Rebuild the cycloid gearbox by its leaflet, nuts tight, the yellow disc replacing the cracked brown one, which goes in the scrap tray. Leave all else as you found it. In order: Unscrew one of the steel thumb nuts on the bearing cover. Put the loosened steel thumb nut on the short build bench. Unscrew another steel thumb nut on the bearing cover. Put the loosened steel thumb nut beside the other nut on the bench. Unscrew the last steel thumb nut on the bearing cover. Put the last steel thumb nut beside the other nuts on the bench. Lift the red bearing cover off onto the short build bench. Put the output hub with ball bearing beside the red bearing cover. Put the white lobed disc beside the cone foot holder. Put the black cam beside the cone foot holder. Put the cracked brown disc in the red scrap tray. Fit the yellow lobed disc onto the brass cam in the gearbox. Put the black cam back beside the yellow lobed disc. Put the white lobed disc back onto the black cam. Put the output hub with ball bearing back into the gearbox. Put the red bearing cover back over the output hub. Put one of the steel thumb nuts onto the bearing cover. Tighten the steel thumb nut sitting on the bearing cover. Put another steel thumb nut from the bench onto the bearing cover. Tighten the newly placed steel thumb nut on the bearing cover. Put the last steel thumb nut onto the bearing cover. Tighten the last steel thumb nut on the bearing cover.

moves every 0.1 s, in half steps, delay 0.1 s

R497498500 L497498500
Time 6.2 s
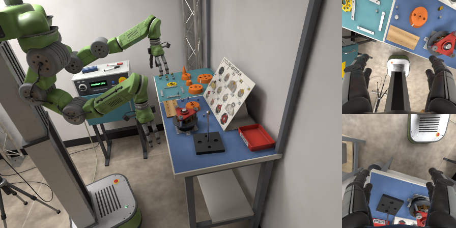C534 R458651434500600500451500587126t518426647i518574647m482574647r482426647e385614437 L468619544500600500549500413126t518574647i518426647m482426647r482574647e393575533

B503498499
B510494498
B519488496
B528482493
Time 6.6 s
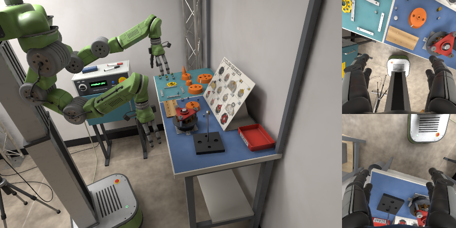C534 R461650433500600500452500587126t518426647i518574647m482574647r482426647e390614437 L471618544500600500549500413126t518574647i518426647m482426647r482574647e399575533

B537476491
B543472490
B548469489
B551467488
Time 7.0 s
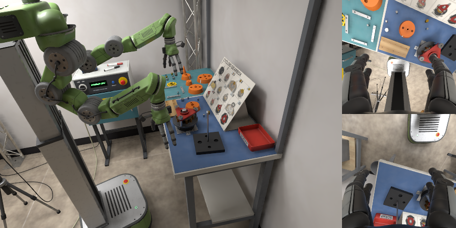C534 R482651428500600500454500589126t518426647i518574647m482574647r482426647e410614434 L496619538500600500546500411126t518574647i518426647m482426647r482574647e421575530

B552466487
B551467488
B548469489
B544472490
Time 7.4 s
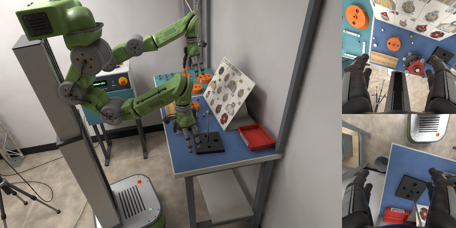C534 R504651422500600500457500590126t518426647i518574647m482574647r482426647e428614431 L521619532500600500543500410126t518574647i518426647m482426647r482574647e442575526

B537476491
B529481493
B521486495
B512493497
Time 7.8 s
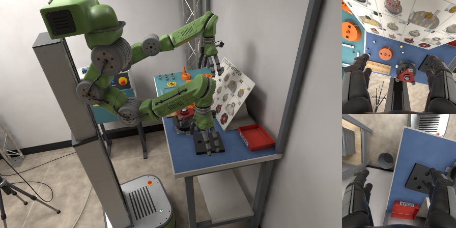C534 R520651416499600500459500591126t518426647i518574647m482574647r482426647e446614427 L540619526499600500541500409126t518574647i518426647m482426647r482574647e463575522

hold
hold
hold
hold
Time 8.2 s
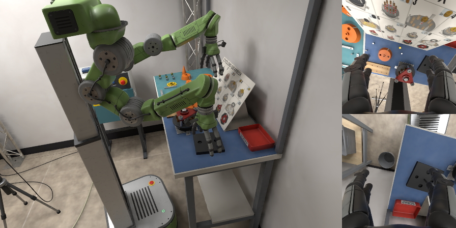C534 R521651416500600500459500591126t518426647i518574647m482574647r482426647e449614426 L541618525500600500541500409126t518574647i518426647m482426647r482574647e467575521

hold
hold
hold
hold
